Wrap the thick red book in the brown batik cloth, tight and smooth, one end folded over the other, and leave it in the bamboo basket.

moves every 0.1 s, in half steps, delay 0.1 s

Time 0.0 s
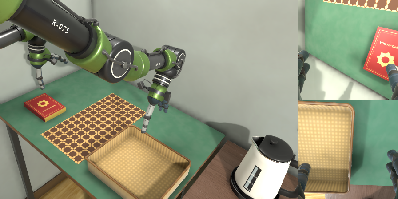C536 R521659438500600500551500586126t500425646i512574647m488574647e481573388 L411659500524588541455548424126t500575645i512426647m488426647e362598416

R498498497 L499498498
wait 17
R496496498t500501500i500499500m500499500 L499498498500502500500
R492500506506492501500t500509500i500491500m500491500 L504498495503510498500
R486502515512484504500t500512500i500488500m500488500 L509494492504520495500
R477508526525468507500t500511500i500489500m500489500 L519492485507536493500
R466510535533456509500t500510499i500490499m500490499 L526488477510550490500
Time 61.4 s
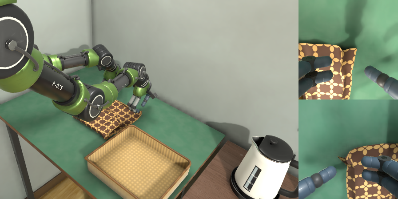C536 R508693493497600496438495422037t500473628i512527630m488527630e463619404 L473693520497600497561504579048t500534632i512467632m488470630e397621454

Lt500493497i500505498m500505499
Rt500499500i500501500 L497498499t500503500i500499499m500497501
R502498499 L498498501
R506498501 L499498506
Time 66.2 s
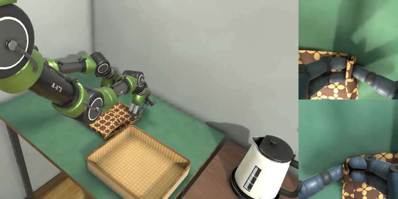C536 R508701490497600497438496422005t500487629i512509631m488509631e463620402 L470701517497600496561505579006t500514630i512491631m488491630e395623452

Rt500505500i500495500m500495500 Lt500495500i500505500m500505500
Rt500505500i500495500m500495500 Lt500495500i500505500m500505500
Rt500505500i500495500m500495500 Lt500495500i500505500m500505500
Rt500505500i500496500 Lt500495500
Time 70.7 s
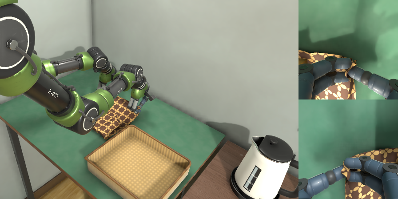C536 R506690487499600499438498421000t500493629i512503631m488503631e459626395 L468692515498600498561502579000t500508630i512496631m488497631e390627448

R441436422512500492500 L445438431512500492500
R433454413510500493500 L439456423510500493500
R431474407510500493500 L437472419510500493500
R431500407509500492500 L438496417512500492500
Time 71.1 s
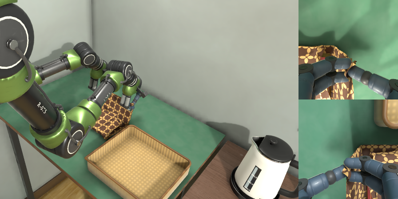C536 R498679476504600505438507422000t500493629i512503631m488503631e451635380 L460681505504600505561494579000t500508630i512496631m488497631e378635437

R432522408510500490500 L438514417513500491500
R438544417510500490500 L442536423513500491500
R444556427512500492500 L448548432512500492500
R457558445510500493500 L459550448509500492500
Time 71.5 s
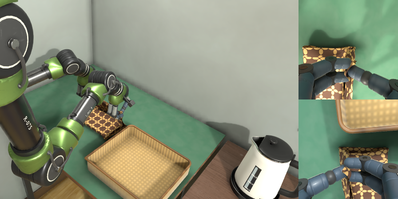C536 R487681462509599511439514422000t500493629i512503631m488503631e442640361 L450682493509599512561485578000t500508630i512496631m488497631e363640425

R470552460508498494500 L471544462507502493500
R481536476 L482528478
hold
hold
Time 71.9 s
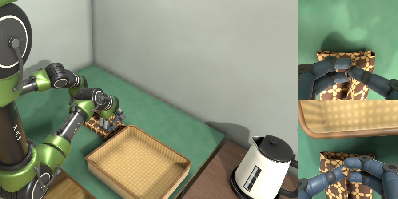C536 R481689455512598516440520423000t500493629i512503631m488503631e437641350 L445689486513598516560480577000t500508630i512497631m488497631e353641419

hold
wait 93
Rt500506496i500496497m500496497 Lt500494496i500505497m500504497
Rt500494499i500509500m500508500 Lt500506498i500492499m500491499
Rt500482500i500519500m500518500 Lt500515500i500479500m500478500
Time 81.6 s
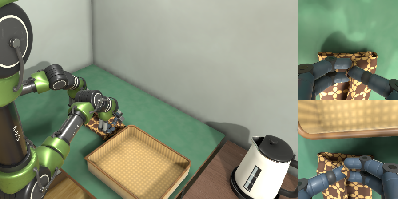C536 R481690454513598516440521423000t500493629i512503631m488503631e437641349 L445690485513598516561479577000t500508630i512496631m488497631e353641419

Rt500478501i500523500m500523500 Lt500520501i500475500m500474500
Rt500480501i500519500m500519500 Lt500520501i500479500m500479500
Ri500514500m500514500 Lt500512500m500488500
L499500498
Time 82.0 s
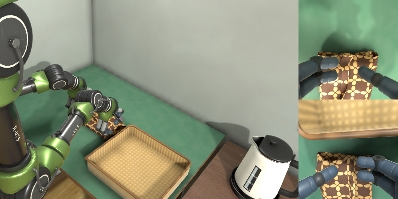C536 R481690454513598516440521423033t500473630i512523631m488523631e437641349 L445690485513598516561479577034t500526630i512475631m488474631e352641419

hold
hold
hold
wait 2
R496498505497500502500 L505498497496498505500
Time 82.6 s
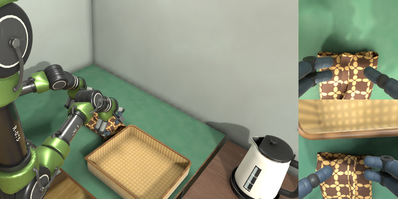C536 R481690454513598516440521423046t500468630i512531631m488531631e437641349 L445690485513598516561479577045t500532629i512469631m488469631e352641419

R490496517487502509500 L514496493486498512500
R484492530480502516500 L526492489476500519500
R480490541473500521500 L533492487468500524500
R475494541470500523500 L533496487465500527500
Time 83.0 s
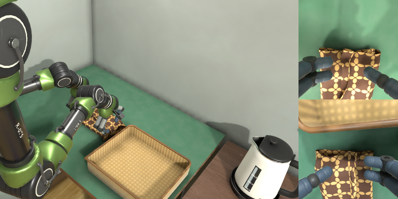C536 R479690457507599510438512422046t500468630i512531631m488531631e439641354 L447690484506599509561489578046t500532629i512469631m488469631e357641421

R475502537467500526500 L526506485465500527500
R474508523470500523500 L512512479469500522500
R473512504475500520500 L498512472477500516500
R473510485483500514500 L484508467487500509500
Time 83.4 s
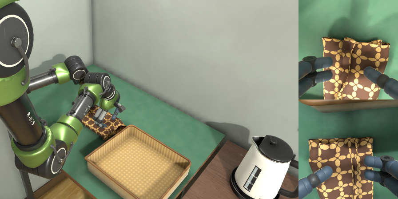C536 R475691462494600492438490422046t500468630i512531631m488531631e443639368 L451691481493599490561512578046t500532629i512469631m488469631e369639428

R470506470 L476504461
R468502461495500503500 L469502458
R468500457 L469500458
R469500458 L469500458
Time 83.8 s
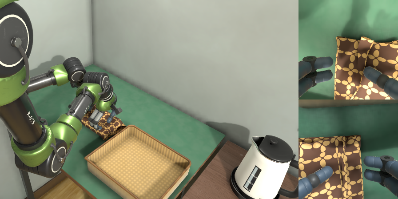C536 R470692458490599486439483423046t500468630i512531631m488531631e443639369 L447692475490599486561517578046t500532629i512469631m488469631e368639427

R469500458 L470500460
R469498458 L469498458
R468496457502500499500 L469490458502500499500
R473482465507500495500 L476478468508500494500
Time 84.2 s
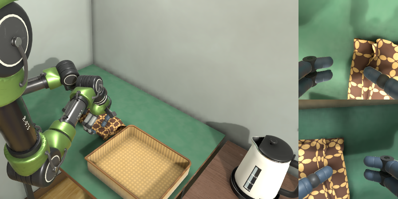C536 R465692451490598486439483423046t500468630i512531631m488531631e440640362 L442692469490599487561517578046t500532629i512469631m488469631e362641423

R484464480516498489500 L488460486518500488500
R505452507524498481500 L511454512524500481500
R526456538527498479500 L532458539525500480500
R546466560527500479500 L548468559525500480500
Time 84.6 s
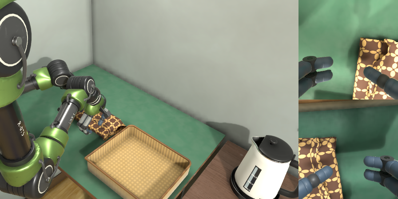C536 R464687449496600495439494421046t500468630i512531631m488531631e438641355 L441686467497600496561505579046t500532629i512469631m488469631e355641420

R556472573525500480500 L554474572525498480500
R553478570525500483500 L552478568524498481500
R544480560521498485500 L544482557520498484500
R530484540516498489500 L531486537515500490500
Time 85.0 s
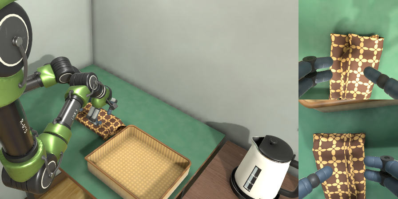C536 R472682461507599508439511421046t500468630i512531631m488531631e439641358 L450682479507599509561489579046t500532629i512469631m488469631e358641421

L516490520
hold
R501498502
hold
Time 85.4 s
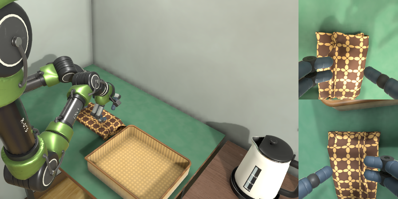C536 R476681465510598514440517422046t500468630i512531631m488531631e440641360 L453681483510599513560483578046t500532629i512469631m488469631e360641422

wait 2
R509504506499500503500 L502504511497500499500
R521512512499500506500 L506512523494500499500
R539520524500500510500 L512520543491500497500
R549528532499500513500 L519526555488502496500
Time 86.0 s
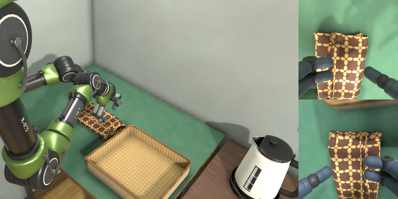C536 R477681466509599514440517422046t500468630i512531631m488531631e440641361 L453682484510599513560484578046t500532629i512469631m488469631e361641423

R555528537500498514500 L520530564487502495500
R553530534500498514500 L520530561487502495500
R536534521 L511534541
R516536506 L501536516
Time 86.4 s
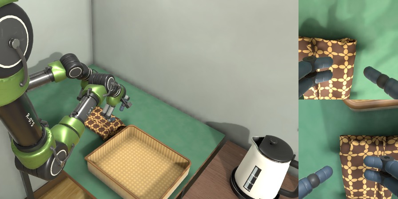C536 R485686471502599513440511421046t500468630i512531631m488531631e444639369 L457686493513599505561488579046t500532629i512469631m488469631e367639429

R498530489 L489530495
R487522477 L482522481500500500500
R480512470 L476512473
R475508464 L473508468
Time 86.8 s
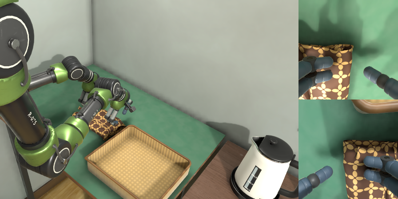C536 R486692471500599513440510421046t500468630i512531631m488531631e445639369 L456692495513599503561490579046t500532629i512469631m488469631e367639429

R473504460 L468504464
R473502458 L465502463
R474500455 L464500462
R474500455 L464500462
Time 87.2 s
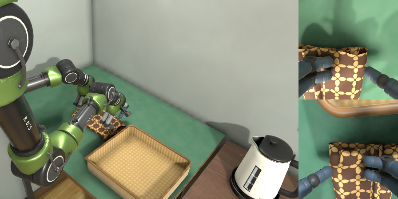C536 R483693466500599514440511421046t500468630i512531631m488531631e442640363 L452693490513599503561490579046t500532629i512469631m488469631e362640425

R475500457 L464500462
R475500457 L466500465
R476496458 L467496467
R477490463 L471492469
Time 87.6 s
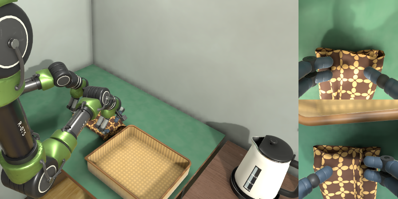C536 R479693459500599514440511421046t500468630i512531631m488531631e439641355 L446693484513599503561489579046t500532629i512469631m488469631e356641421

R481476469 L473476472
R484462477 L476460480
R481446501494502499500 L467440494499496503500
R475440527489502495500 L452428509497490507500
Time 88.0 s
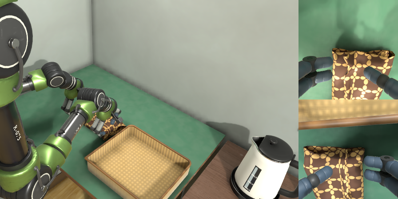C536 R475690453500599514440511421046t500468630i512531631m488531631e437641350 L442690479513599503561489579046t500532629i512469631m488469631e351641418

R462442561482504491500 L429422524495484511500
R450450583476504487500 L409424534495480513500
R444456592474506487500 L400428538496478515500
R445462589475506488500 L400434538496476515500
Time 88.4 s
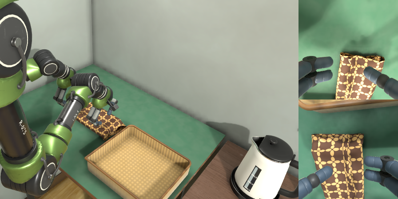C536 R471681460504600506439507421046t500468630i512531631m488531631e439641360 L432679482509600502555493583046t500532629i512469631m488469631e349641416

R453468573479504490500 L414444530495480513500
R464476554485504493500 L434456521495484511500
R480484531491502494500 L460472513
hold
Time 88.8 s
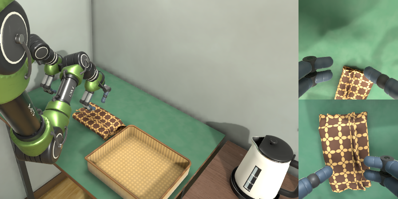C536 R463676473510599493437501423046t500468630i512531631m488531631e439637378 L418669488502600500546499589046t500532629i512469631m488469631e349641416

hold
L499498498501500502500
hold
hold
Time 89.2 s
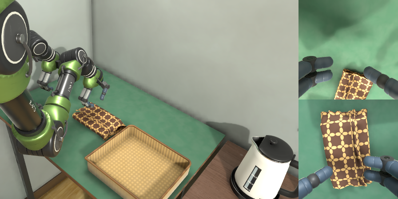C536 R462675475511599491436500423046t500468630i512531631m488531631e439636381 L415668489501600500544500590046t500532629i512469631m488469631e350641416

Rt500497502i500503502m500503502
Rt500480509i500519509m500520509
Rt500455509i500546509m500546509
Rt500441499i500562498m500562498
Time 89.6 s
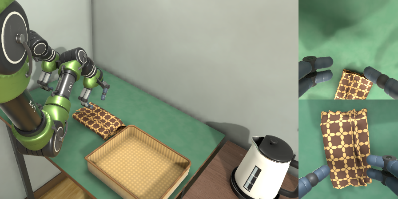C536 R462675475511599491436500423067t500457636i512541637m488541637e439636381 L415668489500600500544500590046t500532629i512469631m488469631e350641416

Rt500451490i500553488m500552488
Rt500472489i500530487m500530487
Rt500486492
hold
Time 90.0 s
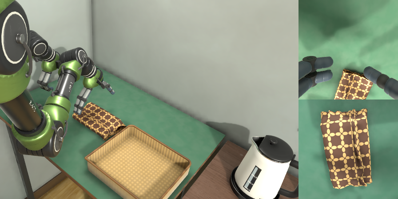C536 R462675475511599491436500423126t500402630i512601630m488600630e439636381 L415668489500600500544500590046t500532629i512469631m488469631e350641416

hold
R499506498t500510506i500491505m500490506
R499516498t500513509i500487508m500487509
R499528498i500488507m500487508
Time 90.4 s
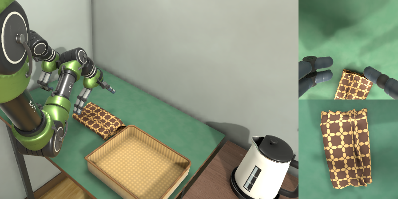C536 R462676475511599491436500423126t500402631i512597632m488597632e439636381 L415668489500600500544500590046t500532629i512469631m488469631e350641416

R501540497t500509506i500489508m500489507
R501550497t500508505i500488508m500492505
R501558497t500507505i500495504
R501556497t500506504i500493504m500496503
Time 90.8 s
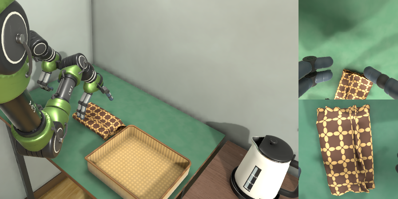C536 R462682475511599491436500423126t500414639i512584641m488584640e439636381 L415668489500600500544500590046t500532629i512469631m488469631e350641416

R501552497t500505503m500496503
R499544498t500502501i500497501m500499500
R499540498t500506503i500494503m500495502
R499534498t500502501i500499501m500498501
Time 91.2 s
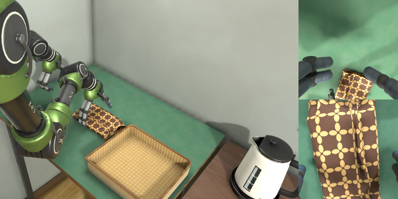C536 R462691475511599491436500423126t500419642i512579643m488581642e439636380 L415668489500600500544500590046t500532629i512469631m488469631e350641416

R499526498t500506503i500496502m500495503
R499516498t500499499i500502499m500500501
Rt500498499
hold
